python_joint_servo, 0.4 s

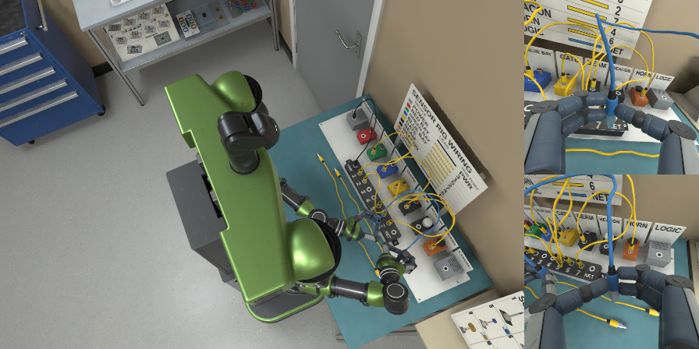R joints 38 -17 124 64 -112 37, 426 -259 1039, 71 26 -66, 34 -94 0, 7, tips 0 -10 124, 12 14 130, -12 14 130. L joints -63 -14 97 83 17 24, 421 -125 996, 97 -11 -24, -8 -99 15, 7, tips 0 12 125, 12 -13 129, -12 -12 130. Torso joints 749. Base. Camera 8 -379 2434, 6 40 -92, 92 -39 -11
right.servo_j([0.655, -0.291, 2.163, 1.111, -1.953, 0.646])
right.gripper.move(0.007)
right.move_thumb(0.000, -0.010, 0.124)
right.move_index(0.012, 0.014, 0.130)
right.move_middle(-0.012, 0.014, 0.130)
left.servo_j([-1.095, -0.239, 1.687, 1.455, 0.290, 0.417])
left.gripper.move(0.007)
left.move_thumb(0.000, 0.012, 0.125)
left.move_index(0.012, -0.013, 0.129)
left.move_middle(-0.012, -0.012, 0.130)
torso.move(0.749)
base.move(0.000, 0.000, 0.000)

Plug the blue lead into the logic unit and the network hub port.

right.servo_j([0.794, -0.119, 1.782, 1.257, -1.886, 0.248])
right.gripper.move(0.000)
right.move_thumb(0.000, 0.001, 0.117)
right.move_index(0.012, 0.001, 0.123)
right.move_middle(-0.012, 0.001, 0.122)
left.servo_j([-1.218, 0.098, 1.224, 1.488, 0.745, 0.314])
left.gripper.move(0.000)
left.move_thumb(0.000, 0.000, 0.117)
left.move_index(0.012, -0.001, 0.122)
left.move_middle(-0.012, 0.002, 0.122)
